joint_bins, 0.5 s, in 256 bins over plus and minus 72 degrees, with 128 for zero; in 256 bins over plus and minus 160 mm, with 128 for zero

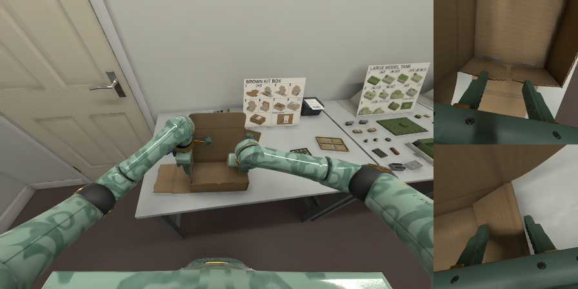R joints 60 29 -82 103 62 -97 105, 487 -98 867, 43 0 -90, 0 -100 0, 56. L joints 46 17 -47 92 93 -139 10, 469 118 886, 0 1 -100, -100 2 0, 54. Torso joints 365. Base. Head 0 49. Camera 133 0 1400, 66 0 -75, 0 -100 0

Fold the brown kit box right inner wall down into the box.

123 129 126 123 118 138 123 71 128 128 128 128 128 128 128 126 128 128 128 128 128 128
